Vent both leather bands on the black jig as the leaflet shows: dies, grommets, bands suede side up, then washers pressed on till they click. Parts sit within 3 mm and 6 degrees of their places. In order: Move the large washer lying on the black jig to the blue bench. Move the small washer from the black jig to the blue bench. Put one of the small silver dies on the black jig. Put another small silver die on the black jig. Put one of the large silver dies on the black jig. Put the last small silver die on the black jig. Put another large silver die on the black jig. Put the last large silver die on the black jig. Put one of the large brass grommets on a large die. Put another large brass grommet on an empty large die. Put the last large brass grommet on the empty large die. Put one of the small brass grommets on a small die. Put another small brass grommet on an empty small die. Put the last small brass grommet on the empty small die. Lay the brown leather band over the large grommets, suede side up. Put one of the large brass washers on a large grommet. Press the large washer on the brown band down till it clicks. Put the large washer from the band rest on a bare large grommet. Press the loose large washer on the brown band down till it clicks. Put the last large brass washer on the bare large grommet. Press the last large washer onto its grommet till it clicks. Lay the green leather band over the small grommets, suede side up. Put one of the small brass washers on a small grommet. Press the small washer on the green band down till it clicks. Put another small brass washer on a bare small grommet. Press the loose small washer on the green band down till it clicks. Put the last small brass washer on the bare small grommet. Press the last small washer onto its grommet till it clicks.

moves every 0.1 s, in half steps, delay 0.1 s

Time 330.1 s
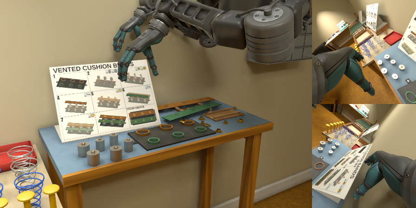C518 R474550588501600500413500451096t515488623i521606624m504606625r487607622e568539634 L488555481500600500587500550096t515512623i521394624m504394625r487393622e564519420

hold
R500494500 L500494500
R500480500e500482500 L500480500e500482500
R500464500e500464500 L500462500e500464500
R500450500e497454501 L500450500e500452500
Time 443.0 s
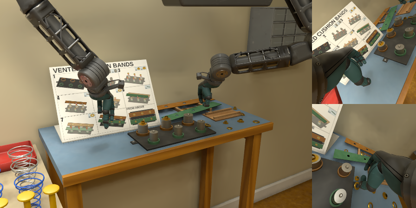C518 R555606558498600504482496598009t517530606i518564608m507543574r490540566e649533521 L459602501500600500499500400051t515486625i524420625m507420625r490460566e410478463

R605500530i500500499
R605502530500496500500
R603502529500496500500
R603512529
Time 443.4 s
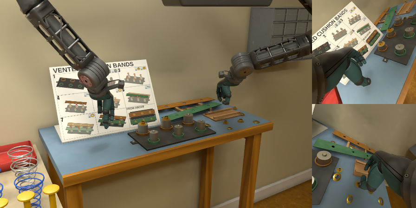C518 R577606565498600504479496598009t517530606i518564608m507543574r490540566e665519529 L459602501500600500499500400051t515486625i524420625m507420625r490460566e410478463

R599526529499498497500
R582550524501496498500
R560572518501496498500e500500511
R533572509
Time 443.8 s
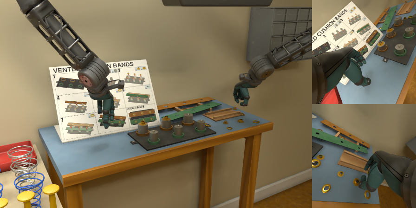C518 R597611571499600504477496597009t517530606i518564607m507543574r490540566e674506536 L459602502500600500499500400051t515486625i524420625m507420625r490460566e410478463

R514554504500498500500
R503532499500498500500
R502514501
hold
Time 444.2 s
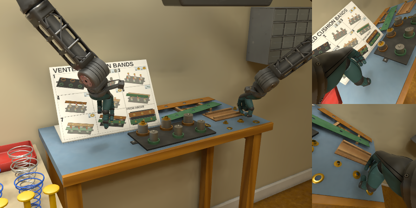C518 R601623572499600504475496597009t517530606i518564607m507543574r490540566e671511535 L459602501500600500499500400051t515486625i524420625m507420625r490460566e410478463

hold
R500500500
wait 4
R492512499
R485522500
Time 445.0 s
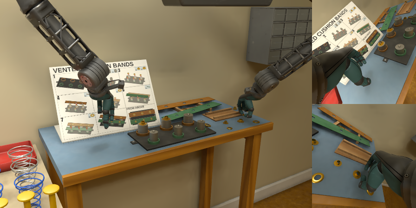C518 R601623572499600504475496597009t517530606i518564607m507543574r490540566e671511535 L459602501500600500499500400051t515486625i524420625m507420625r490460566e410478463

R483526499
R487524499
R494522499
R498518499
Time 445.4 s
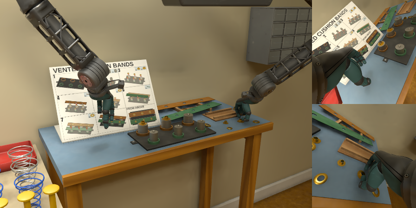C518 R599628572499600504475496597009t517530606i518564607m507543574r490540566e668516533 L459602501500600500499500400051t515486625i524420625m507420625r490460566e410478463

R500510500
hold
Rt500504501i500496501
hold
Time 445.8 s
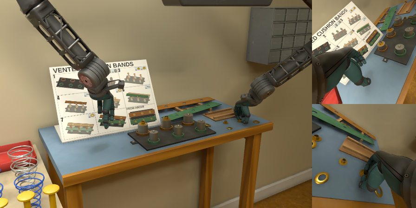C518 R598630572499600503475496597009t517530605i518564607m507543574r490540566e667517532 L459602501500600500499500400051t515486625i524420625m507420625r490460566e410478463

Ri501496501
Rt501498500i501495500
Rt501498500i500499500
Rt501499500m500500499r500500498
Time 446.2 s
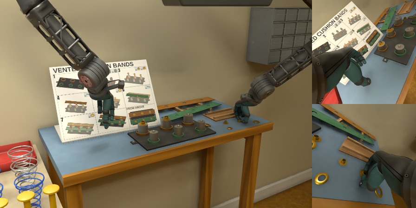C518 R598630572499600504475496597005t517531606i519559608m507543574r490540566e667517532 L459602502500600500499500400051t515486625i524420625m507420625r490460566e410478463

R502504496m500500498
Rt500501500r500500497
Ri500499500m500500498
hold
R501500498
R501486498
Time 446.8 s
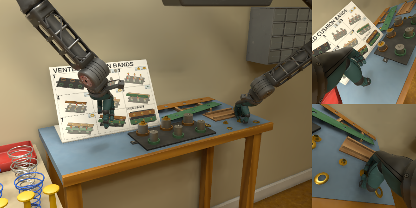C518 R598630572499600504475496597005t517532605i518560607m507543571r490540563e667517532 L459602502500600500499500400051t515486625i524420625m507420625r490460566e410478463

R496468498
R469458495t500501500m500500499
R437460489
R407468482e472536489
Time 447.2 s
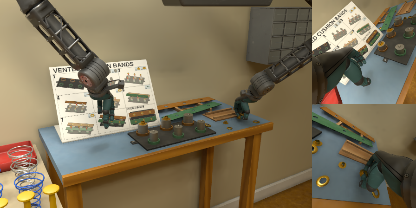C518 R596625572499600504475496597005t517532606i518560608m507543571r490540563e668515533 L459602502500600500499500400051t515486625i524420625m507420625r490460566e410478463

R396474482e458548486
R392476482e448556479
R393478480e441556476
R393480480e434556477
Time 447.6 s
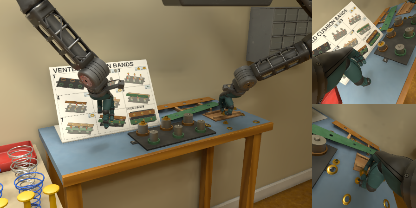C518 R576619568499600503475497597004t517532606i518560608m507543570r490540563e660524529 L459602502500600500499500400051t515486625i524420625m507420625r490460566e410478463

R393480480e428554479
R393480480e424550479
R398482483e423544481
R421486486e439532485
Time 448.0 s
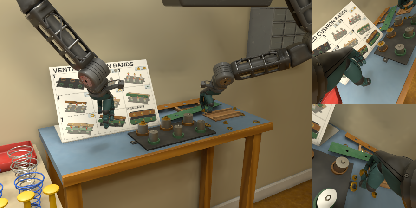C518 R554615563499600503475497597004t517532606i518560608m507543570r490540563e646536525 L459602501500600500499500400051t515486625i524420625m507420625r490460566e410478463

R447490491
R474494495
hold
hold
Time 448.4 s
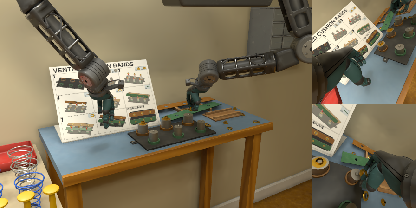C518 R541613561499600503475497597004t517532606i518560608m507543570r490540563e636541522 L459602501500600500499500400051t515486625i524420625m507420625r490460566e410478463

hold
R500500500
hold
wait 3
R493506497
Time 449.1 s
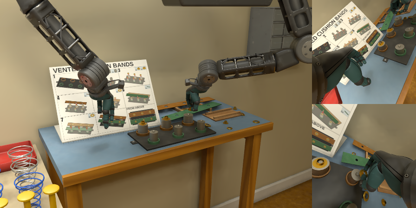C518 R541613561499600503475497597004t517532606i518560608m507543570r490540563e636541522 L459602501500600500499500400051t515486625i524420625m507420625r490460566e410478463

R485510495
R483512494
R485510495
R492512499
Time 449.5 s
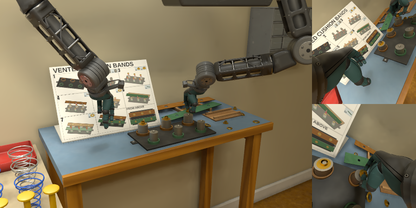C518 R538614560499600503475497597004t517532606i518560608m507543570r490540563e633542521 L459602501500600500499500400051t515486625i524420625m507420625r490460566e410478463

R496514500
R500514500
R502514501
R500508500
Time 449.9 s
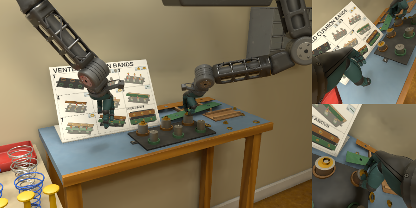C518 R538617560499600503475497597004t517532606i518560608m507543570r490540563e631542521 L459602501500600500499500400051t515486625i524420625m507420625r490460566e410478463

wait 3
Ri500499500
Rt500497500i500502500
Rt500495502i500505500
Rt500494501i499507500m500500501r500500501
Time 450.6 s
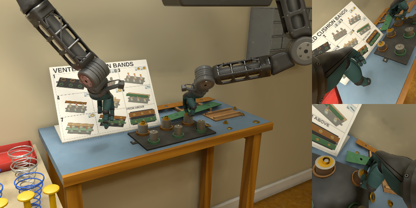C518 R538618560499600503475497597006t517531606i518561608m507543570r490540563e631543521 L459602501500600500499500400051t515486625i524420625m507420625r490460566e410478463

Rt500494501i499507500m500500503r500500502
Rt500495500i499503500r500500502
Rm499500502r500500502
R500492500t500503500i500495500m499500502
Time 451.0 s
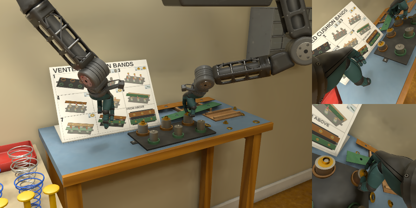C518 R538618560499600503475497597015t517525606i517568608m507543573r490540565e631543521 L459602501500600500499500400051t515486625i524420625m507420625r490460566e410478463

R502474501502502501500r500500501
R517456501502506501500t500504500i500495500
R542444504500512500500t500503500i500497500m500501500e540482494
R571450508500516500500t500503500
